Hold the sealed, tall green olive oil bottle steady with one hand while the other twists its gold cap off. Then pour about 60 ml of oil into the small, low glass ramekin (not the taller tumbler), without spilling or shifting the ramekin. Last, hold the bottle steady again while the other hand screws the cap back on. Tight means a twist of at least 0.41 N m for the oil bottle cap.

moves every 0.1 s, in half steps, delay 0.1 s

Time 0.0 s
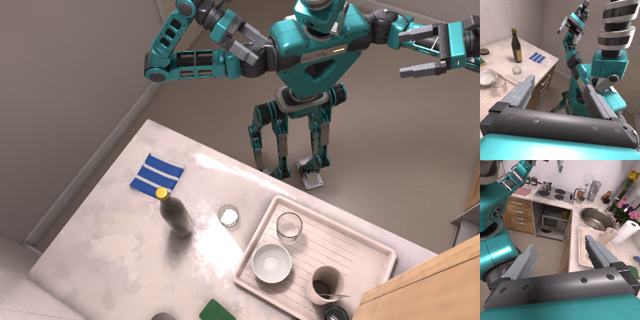C562 R503685428581544462474468409094e420724453 L586673411410540516513490599094e661708441

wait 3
R502500499
R503500498499498503500
R507502496499498506500e497490492
R507502496499498506500e500490496
R507502496499498506500e500488493 Le501502502
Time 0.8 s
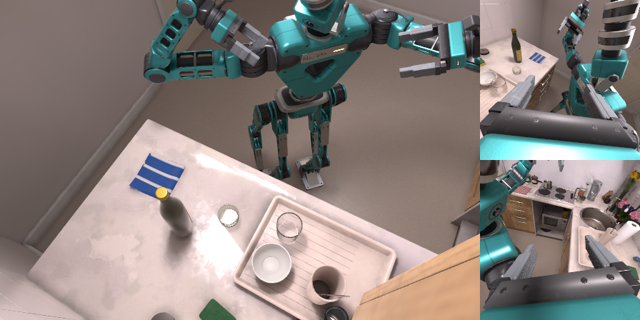C562 R503685428581546463476467409094e420723452 L586673411410540516513490599094e662708441

R508502495499496506500e503488489
R510502494499494506500e504486483
R512500493497494507500e502488480
R512502493497494507500e503488479
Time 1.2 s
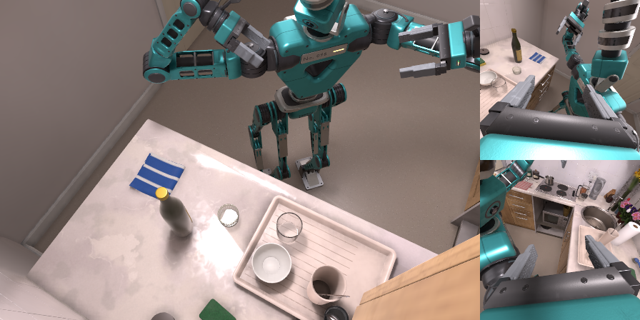C562 R505686427580549464480466408094e420720450 L586673411410540516513490599094e661708441

R514504491497494507500e506486475
R512504490499492506500e506490475
R512504490499490506500e506492475
R511502491498490504500e506494472
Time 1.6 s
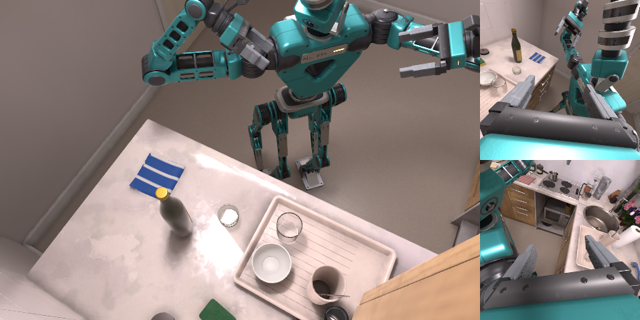C562 R508686425579552468487463408094e421717444 L586673411410540516513490599094e661708441

R512502490498490504500e508498471
R511504488499490503500e509504469
R508504486500490500500e509508466
R505504485499492498500e508512467
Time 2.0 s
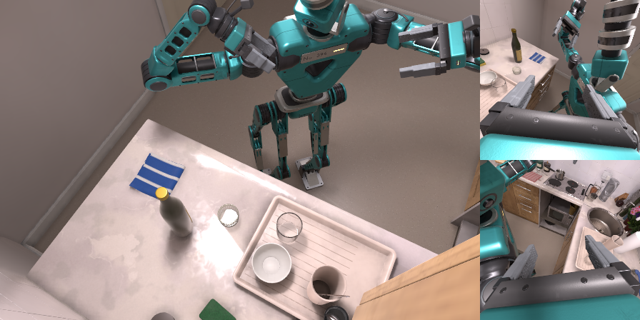C562 R511687422580554473495462408094e423716438 L586673411410540516513490599094e662708441

R505504485499492498500e508514467
R504506483500492496500e508522471 Le502500499
R500506481500492493500e507526474
R496506479502494492500e508534479 Le499500498
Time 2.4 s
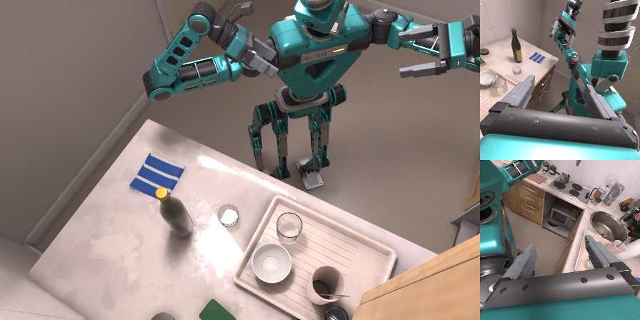C562 R512688419582552478500461408094e425720431 L586673411410540516513490599094e661708441

R493506478504496491500e508536486
R491508478503498489500e508538490
R487508475503500489500e505540497
R481510474504502491500e504540500
